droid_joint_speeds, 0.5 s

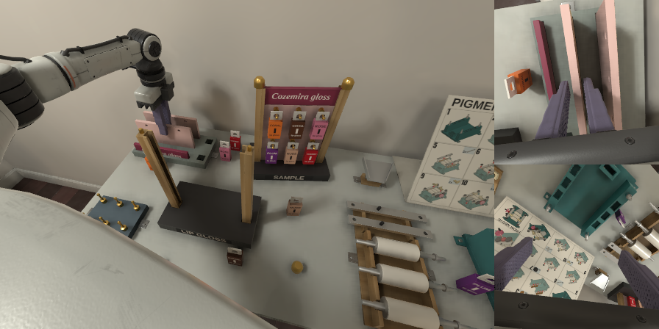R joints 104 72 -79 76 98 -97 -39, 509 -480 329, 28 19 -94, -70 71 -7, 128. L joints 76 60 -80 61 80 -87 -73, 510 536 94, -3 8 -100, 96 27 0, 21. Torso joints 392. Base. Head 28 49. Camera 139 37 558, 58 31 -75, 47 -88 0

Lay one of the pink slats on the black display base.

[0.00, 0.00, 0.00, 0.00, 0.00, 0.00, 0.00, 0.00, 0.05, 0.02, 0.02, 0.04, -0.01, -0.08, 0.01, 1.00, 0.000, 0.000, 0.000, 0.000, 0.00, 0.00]
